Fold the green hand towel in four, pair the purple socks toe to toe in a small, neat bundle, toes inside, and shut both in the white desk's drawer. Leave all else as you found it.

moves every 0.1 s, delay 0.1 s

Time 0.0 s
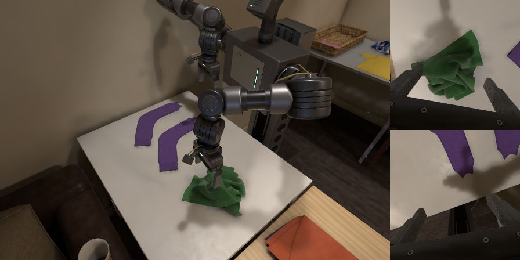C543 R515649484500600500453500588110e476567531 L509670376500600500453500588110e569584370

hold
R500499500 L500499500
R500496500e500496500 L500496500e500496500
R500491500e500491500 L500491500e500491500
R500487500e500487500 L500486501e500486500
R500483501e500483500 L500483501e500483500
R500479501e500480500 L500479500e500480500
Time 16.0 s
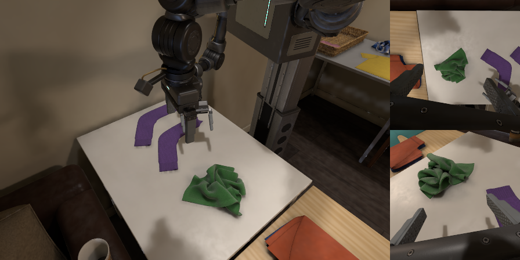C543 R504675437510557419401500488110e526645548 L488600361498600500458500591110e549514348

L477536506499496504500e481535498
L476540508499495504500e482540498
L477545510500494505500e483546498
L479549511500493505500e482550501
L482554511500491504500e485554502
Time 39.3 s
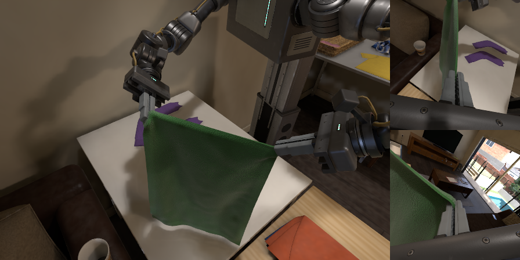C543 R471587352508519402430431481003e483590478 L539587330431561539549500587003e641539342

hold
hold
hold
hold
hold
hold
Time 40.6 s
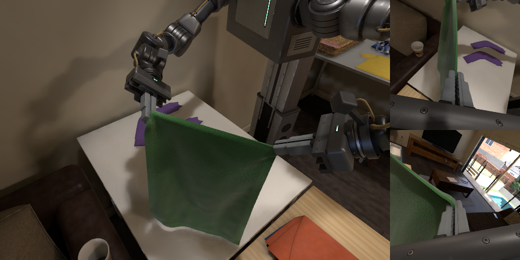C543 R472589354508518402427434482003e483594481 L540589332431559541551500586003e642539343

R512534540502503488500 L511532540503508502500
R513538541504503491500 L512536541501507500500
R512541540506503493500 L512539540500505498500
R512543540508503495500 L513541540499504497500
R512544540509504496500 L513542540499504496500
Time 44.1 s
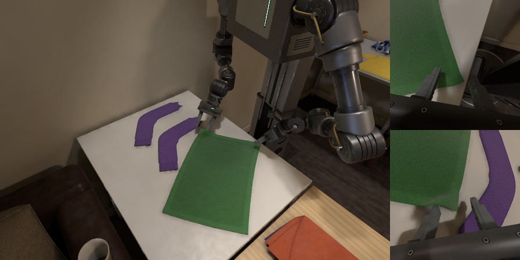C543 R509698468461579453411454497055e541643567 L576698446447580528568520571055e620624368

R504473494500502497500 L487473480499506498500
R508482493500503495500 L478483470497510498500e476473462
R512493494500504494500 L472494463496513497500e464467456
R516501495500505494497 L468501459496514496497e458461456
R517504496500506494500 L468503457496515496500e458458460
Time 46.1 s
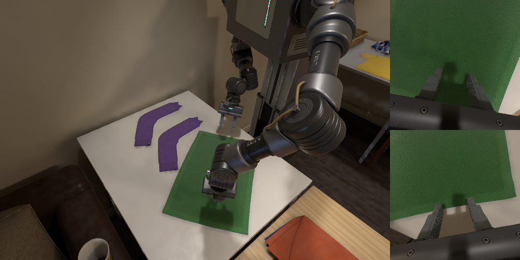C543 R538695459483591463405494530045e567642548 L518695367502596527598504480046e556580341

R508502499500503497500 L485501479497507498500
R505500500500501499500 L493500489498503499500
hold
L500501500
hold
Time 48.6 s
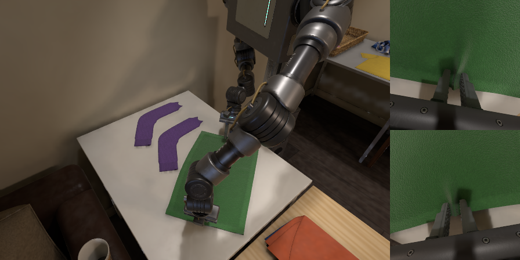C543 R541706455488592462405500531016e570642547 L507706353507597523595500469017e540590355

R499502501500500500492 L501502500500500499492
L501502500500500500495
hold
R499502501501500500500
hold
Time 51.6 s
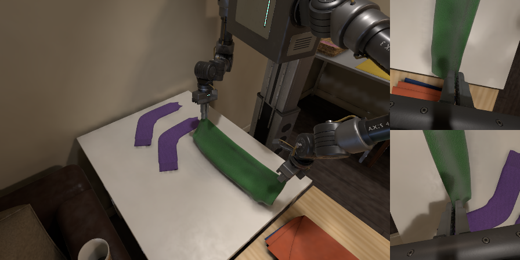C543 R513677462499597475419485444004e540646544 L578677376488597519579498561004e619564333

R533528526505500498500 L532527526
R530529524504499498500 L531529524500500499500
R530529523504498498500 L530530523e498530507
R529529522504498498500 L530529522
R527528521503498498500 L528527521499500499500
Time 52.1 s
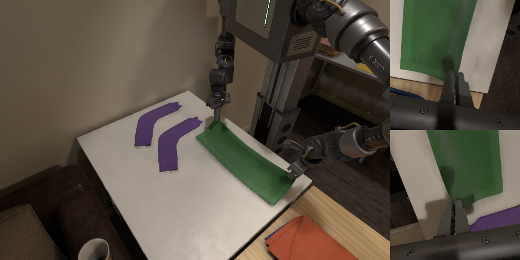C543 R530691475502599483419492442004e544645558 L595692389489597519579497561004e618576335

R525524519502499498514 L524524519499500499514
R517517514502499499500 L517517514
R510509508501499500532 L510509508500500500531
R505503504 L505503503
R502500502500500499532 L502500501500500500534
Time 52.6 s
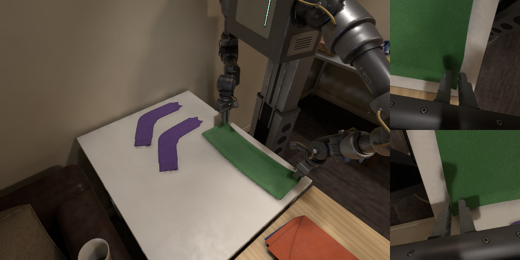C543 R541702483504599487420495440022e549643565 L606702397490598519580497561020e618588339

R499496499 L499496500
R497491497500500498505 L497491498500501500500
R491484494499500496500 L492484494500503500500
R486478492499501493500 L488479491500505500500
R483480494499506494500e520501481 L489482491500510500500
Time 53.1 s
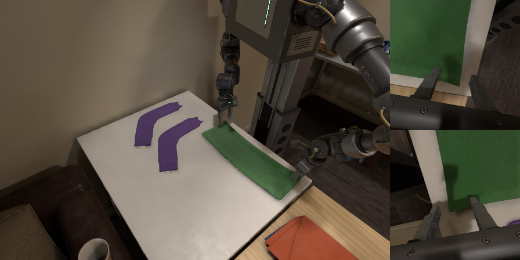C543 R539698482507599487420498440055e554643564 L605699396490598519581497559054e619585338

R481486497499510496500e508501487 L492489492499514501500
R480491500499514498500 L494495495499517501500
R481495502499516499500 L496498497500518501500
R482497502499517500500 L497500497500519501500
R482497502499516500500 L498501496500519501500
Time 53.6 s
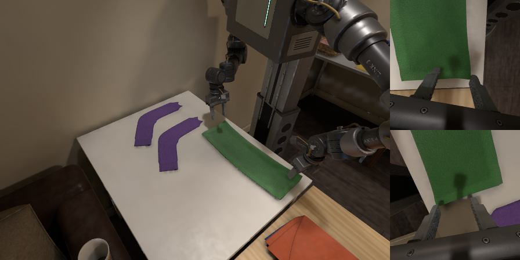C543 R530691481511598482410502456055e560643557 L601693393493598520593499538054e619578336

R481497502499516500500 L498502496499519502500
R482497503499517500500 L498502497499519502500
R482497503499517500500 L497501497500519501500
R481497503499516499497 L497500497500519501500
R481497503499516499500 L497501497499519501500e492501498
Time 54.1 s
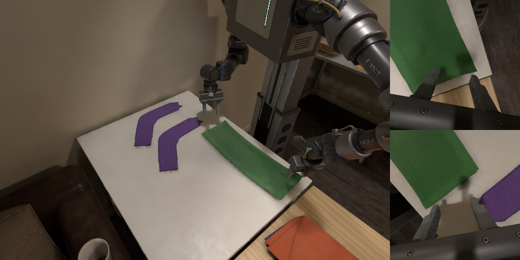C543 R521690482506597478401502484055e561643556 L600694391498598521600502504054e617578335

R482497503499516500500 L497501496499519501500
R481497503499517500500 L498501496500519501500
R481497503499517500500 L498501496500519501500
R482497503499517500500 L497501496499519502500
R481497503500516500500 L497501496499519502500
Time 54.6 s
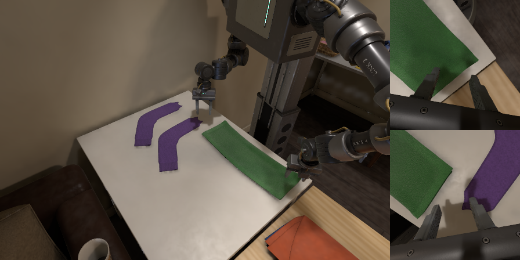C543 R511688483500597475401504514052e560644553 L598694389503598520595504470054e613579335

R481497503499516499500 L498501497500519501500
R481497503499516499500 L497501496500519501500e490501498
R482497503499517499500 L497501496499519501500
R481497504499517500500 L498501496499519501500
R482497504499516500500 L498501497500518501500
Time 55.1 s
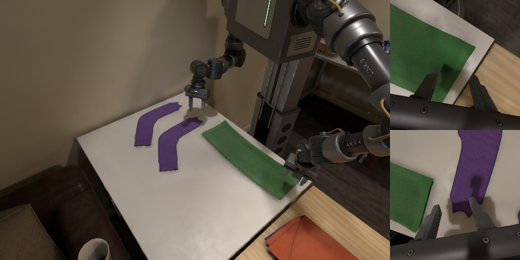C543 R502687485494596474409505542052e555645553 L597695387506598518580506440054e610579334

R484497503499514500500 L497501496500517501500
R487497502500511500500 L498501497499513501500
R492499502500508500500 L499500498499508501500
R496500501 L500500500500504500500
hold
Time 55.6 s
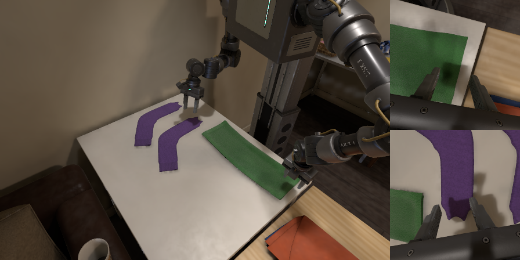C543 R494685486488596475421506561052e549645554 L596695385509599515561506421054e607580334

R500499500
hold
hold
L501508502
L502517503
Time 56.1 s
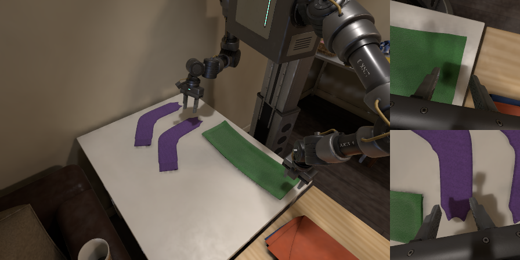C543 R494685486488596475422506562052e549645554 L596695385509598515561506421054e607580334

L502522504e498518506
L501521504500499501500e499517507
Re498500499 L501517503
L501511501
L500506500
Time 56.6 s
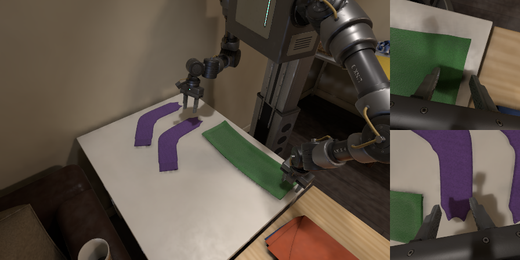C543 R494685486488596475422506562052e549645554 L597706387508599515561507421054e605589337

hold
hold
hold
L500501500500500499490
L500501501
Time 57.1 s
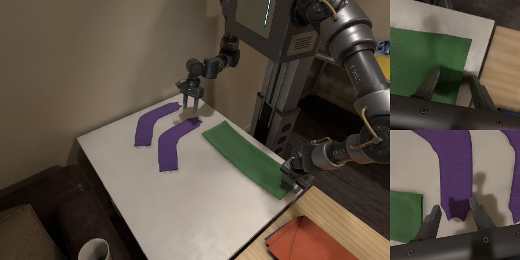C543 R494685486488596475422506562052e549645554 L597706387508599515561507421054e605589337

L499501502499499500479
L499501502499500500500
L499502502499500499490
L498502503500500499490
L498502503500500499490
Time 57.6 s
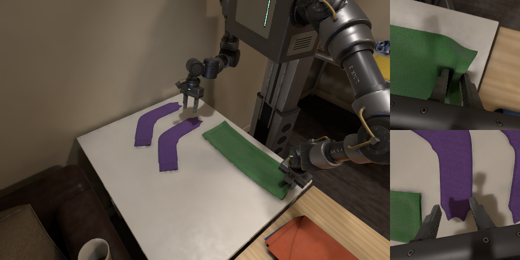C543 R494685486488596475422506562052e549645554 L595706388508599515561507421024e604589337

L497502504500500500490
L497503504499500500492
L496503505500500500493
L495502506500500500495
L496503505500499500495
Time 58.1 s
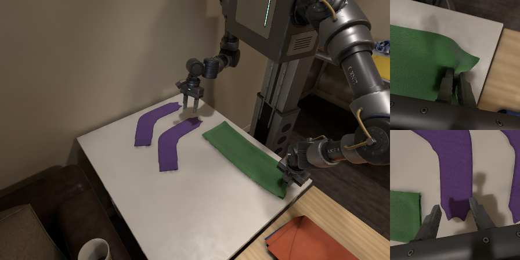C543 R494685486488596475422506562052e549645554 L594706391508599515562507421011e603591337

L497503503500500500495
hold
L499503500500500500500
hold
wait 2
R498501503500503499500 L498499502
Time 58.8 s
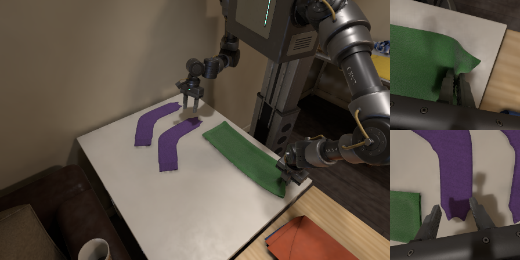C543 R494685486488596475422506562052e549645554 L594706391508599515562507422008e602591338

R495502508501506499500 L496494504499500499500
R492504515502510500500 L492487508
R488505522502514500500 L490480511499500499500
R486506527502517499500 L488475513498500499490
R486507528502518499500 L489473514498500498500
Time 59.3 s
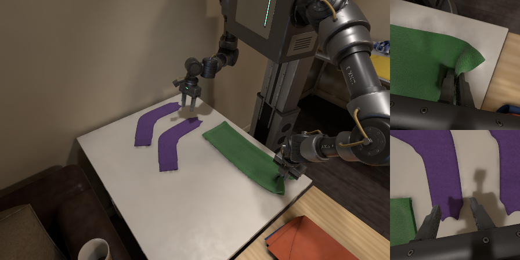C543 R489687495485597480435505576052e547645558 L590698395510599513562504422006e599590337

R487507526503519500500 L487473515
R487506524502519500500 L485475517499500499500
R488505522501518499500 L482477521498500498500e454509506
R491505519500518498500e495499505 L479480527e437515513
R492504516500518498500e492499506 L475481531498500498500
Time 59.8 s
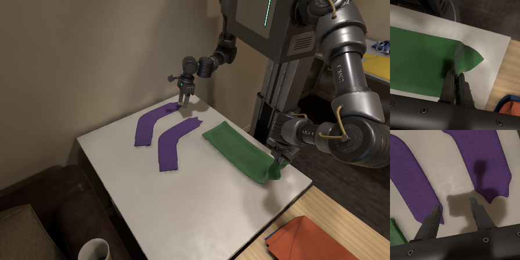C543 R484690506481598488461504592052e545644563 L583686404511599511562502422005e588591337

R492504514499518499500e493500504 L473483533498500498500
R492504513499519499500e496499502 L472483534
R493504513499519498500e497500501 L473483534498500499500
R494503513499518498500e497500501 L473484534498500499500
R495503512499518499500e497500500 L473487535498500498500
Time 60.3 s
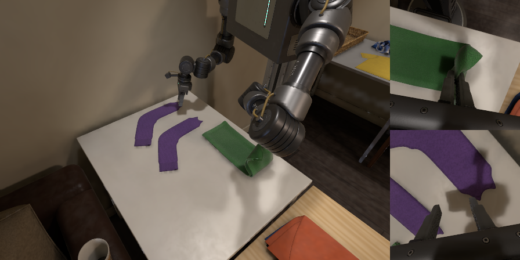C543 R480692514481598493496506600052e542644564 L568677423513599509562499421005e540597359

R494502512499518499500e496500500 L472494537e439488555
R494502511498518499500e496500500 L471502538e453489550
R495503509498518499500e495501500 L469510539
R495502509499518499500e495501501 L469515541501500501500
R495502509499518498500e498500500 L468519541
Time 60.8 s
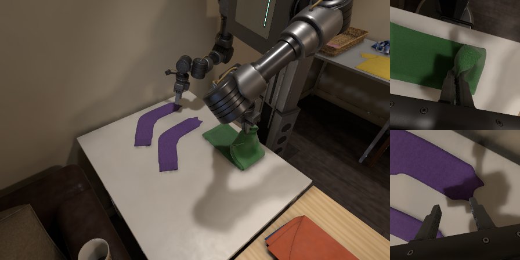C543 R477693519481598496525509596052e541644564 L554678441515599507562497422005e520594380

R496502509498517498500e502500498 L469520540501500501500
R496502509498516499500e501501497 L472520537502500501500
R496502509499516499500e498500498 L475521532502500502500e503518521
R496502507499515498500e499500497 L479524526502500502500
R496502507498514498500e502501496 L483527521502500502500
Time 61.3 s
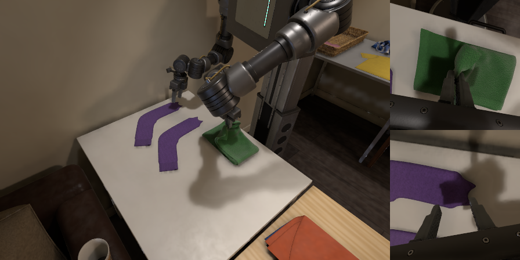C543 R475694524484599498555511583052e540644563 L539690461513599510562500421005e518602397

R497502507498513498500e501502496 L485526519502500502500
R497502507499512498500e498501498 L486524518502500502510
R497501505499510498500 L488519516501500502508
R498501504499507498500 L490513513501500501527
L493506509
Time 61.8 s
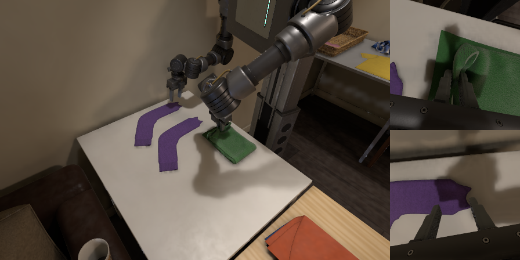C543 R473695527487599499570510570052e540644562 L532701470510599513562504421015e520608404

R500500500500501500500 L494501506501500501535
L495495505
L496488505
L496477506
L495468506
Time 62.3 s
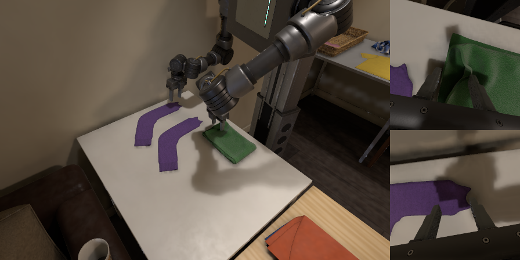C543 R473695527487599499571510569052e540644561 L530698472510599514562505421050e519607406

L496470505
L498478503
L499488501
hold
hold
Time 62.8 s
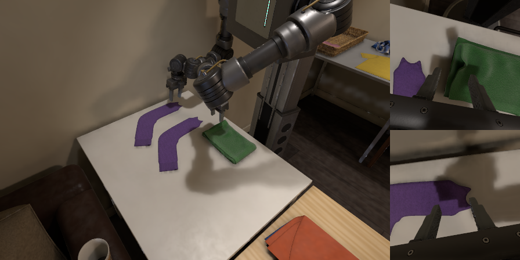C543 R473695527487599499571510570052e540644561 L528687474510599513562505421050e514601407

hold
L497500500500497499500
L493500499500494499500
L487500496501489500500
L482500495502485500500
L478500494503483500500
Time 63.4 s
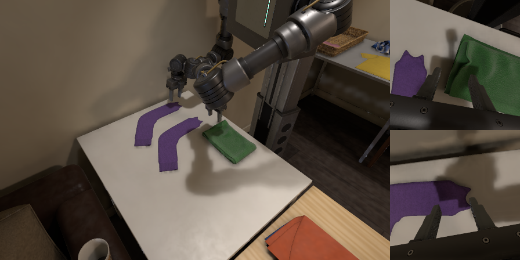C543 R473695527487599499571510570052e540644562 L524687473509598515570505429050e514601405

L477500494503482500500
L476500494503482500500
L476499494502482499500e502497488
L476499494502482499500
L476499494503482500500
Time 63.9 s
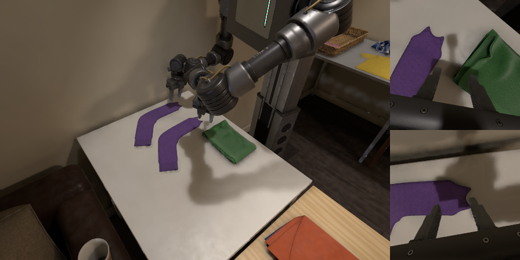C543 R473695527487599499571510570052e540644562 L512686470504598522589506455050e516601398

L476500494503481500500
L476500493503481500500
L476500494502482500500
L476500494502482500500
L476500493503482499500
